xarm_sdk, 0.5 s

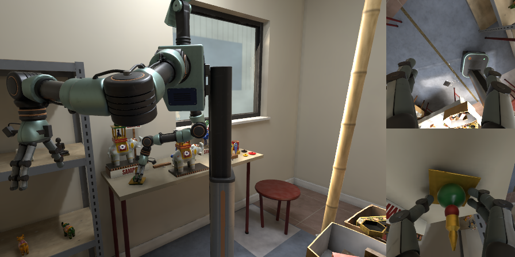R 386 -244 34, 32 11 -94, -31 95 1, 65, tips 0 -42 145, 12 41 147, -12 41 147. L 406 449 339, 1 -1 -100, 0 -100 1, 126, tips 0 75 145, 12 -74 147, -12 -74 147. Base. Camera -54 976 550, 7 -98 -17, -100 -7 -2
right.set_servo_cartesian([386.3, -244.0, 34.0, 179.6, 19.9, -162.3])
right.set_gripper_position(440)
right.move_thumb(0.0, -41.5, 145.5)
right.move_index(11.5, 40.9, 146.6)
right.move_middle(-11.5, 40.7, 146.6)
left.set_servo_cartesian([405.6, 449.0, 338.6, 179.7, -0.4, 0.1])
left.set_gripper_position(850)
left.move_thumb(0.0, 75.1, 145.5)
left.move_index(11.5, -74.1, 146.5)
left.move_middle(-11.5, -74.1, 146.5)
base.move(0.0, 0.0, 0.0)

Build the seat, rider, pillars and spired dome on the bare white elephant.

right.set_servo_cartesian([386.5, -244.0, 34.2, 180.1, 19.8, -161.4])
right.set_gripper_position(315)
right.move_thumb(0.0, -33.5, 145.5)
right.move_index(11.5, 32.5, 146.6)
right.move_middle(-11.5, 32.2, 146.6)
left.set_servo_cartesian([405.7, 449.2, 338.5, 179.7, -0.4, 0.1])
base.move(0.0, 0.1, 0.0)
